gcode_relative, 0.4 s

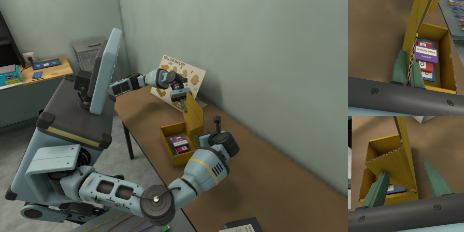R 618 -84 165, -15 86 -50, 98 17 1, 60. L 592 132 164, 15 -85 -50, -98 -17 0, 2. Base. Camera 386 -755 783, 12 80 -59, 98 -17 -3

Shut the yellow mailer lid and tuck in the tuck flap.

T1 G91 G1 X4.3 Y19.8 Z0.3 A-0.1 B0.0 C3.8 S13.0
T2 G91 G1 X0.0 Y0.0 Z0.0 A0.0 B0.0 C0.0 S0.0
